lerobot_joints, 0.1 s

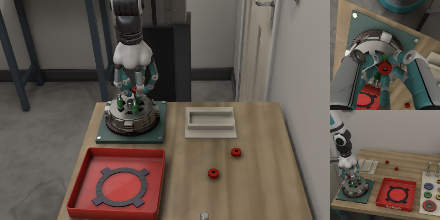R joints -1 30 129 0 20 -57, 452 4 951, 0 0 -100, 54 84 0, 31, tips 0 -24 147, 22 -7 146, 14 19 147, -14 19 146, -23 -8 147. Torso joints 816. Base. Camera 1372 173 1562, -80 -8 -59, -7 100 -5
{"j1.pos": -0.6, "j2.pos": 30.3, "j3.pos": 129.2, "j4.pos": -0.2, "j5.pos": 20.5, "j6.pos": -56.9, "grip.pos": 20, "thumb_x.pos": 0.0, "thumb_y.pos": -23.5, "thumb_z.pos": 146.9, "index_x.pos": 22.0, "index_y.pos": -7.3, "index_z.pos": 146.4, "middle_x.pos": 14.0, "middle_y.pos": 19.3, "middle_z.pos": 146.9, "ring_x.pos": -13.6, "ring_y.pos": 18.7, "ring_z.pos": 146.4, "little_x.pos": -22.6, "little_y.pos": -7.7, "little_z.pos": 147.0, "t1.pos": 815.7, "forward.pos": 0.0, "left.pos": 0.0, "turn_left.pos": 0.0}

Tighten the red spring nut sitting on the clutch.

{"j1.pos": -0.5, "j2.pos": 30.2, "j3.pos": 129.2, "j4.pos": -0.3, "j5.pos": 20.5, "j6.pos": -82.9, "grip.pos": 20, "thumb_x.pos": 0.0, "thumb_y.pos": -23.3, "thumb_z.pos": 146.1, "index_x.pos": 22.4, "index_y.pos": -7.3, "index_z.pos": 146.1, "middle_x.pos": 14.0, "middle_y.pos": 19.2, "middle_z.pos": 146.9, "ring_x.pos": -13.7, "ring_y.pos": 19.0, "ring_z.pos": 146.3, "little_x.pos": -22.5, "little_y.pos": -7.6, "little_z.pos": 147.0, "t1.pos": 815.7, "forward.pos": 0.0, "left.pos": 0.0, "turn_left.pos": 0.0}
